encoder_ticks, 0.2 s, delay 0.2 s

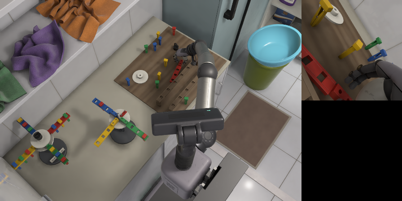R joints 123 55 -17 52 32 -50 -93, 468 -560 822, 0 0 -100, 96 27 0, 28, tips 13 19 104, 20 60 105, 5 60 106, -8 34 56. Torso joints 701. Base. Camera -106 313 2282, 33 -34 -88, -77 -64 -4
3449,2679,1859,2635,2413,1480,992,28,13,19,104,20,60,105,5,60,106,-8,34,56,701,0,0,2048

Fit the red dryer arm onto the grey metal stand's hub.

3400,2691,1897,2618,2425,1491,976,17,13,24,104,20,53,105,5,52,105,-8,34,55,701,0,0,2048
